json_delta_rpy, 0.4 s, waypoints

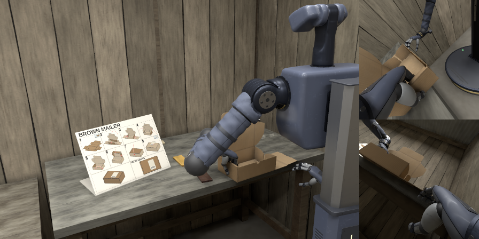R 365 -165 741, 74 50 -45, 38 25 89, 69, tips 15 5 124, 21 89 125, 4 89 125, -12 90 122, -27 89 109. L 368 210 829, 0 0 -100, -1 100 0, 3, tips 16 -37 123, 16 -56 125, 4 -54 124, -12 -50 121, -28 -52 109. Base. Camera -893 744 1522, 93 -22 -30, -24 -97 -4

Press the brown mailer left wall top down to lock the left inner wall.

{"right": {"position": {"x": -0.1, "y": -0.1, "z": -0.1}, "thumb": {"thumb_x": 0.1, "thumb_y": -0.6, "thumb_z": 0.0}, "index": {"index_x": 0.0, "index_y": 0.2, "index_z": 0.0}, "middle": {"middle_x": 0.0, "middle_y": 0.2, "middle_z": 0.0}, "ring": {"ring_x": 0.0, "ring_y": 0.2, "ring_z": 0.0}}, "left": {"position": {"x": 0.0, "y": -0.5, "z": 0.4}, "rotation": {"roll": 0.0, "pitch": 0.0, "yaw": 0.2}, "grip": 0.09, "thumb": {"thumb_x": 0.0, "thumb_y": 3.6, "thumb_z": 0.2}, "index": {"index_x": -0.5, "index_y": -3.2, "index_z": 0.3}, "middle": {"middle_x": -0.3, "middle_y": -2.9, "middle_z": 0.4}, "ring": {"ring_x": -0.1, "ring_y": -3.3, "ring_z": 0.3}, "little": {"little_x": 0.1, "little_y": -3.5, "little_z": 0.0}}}
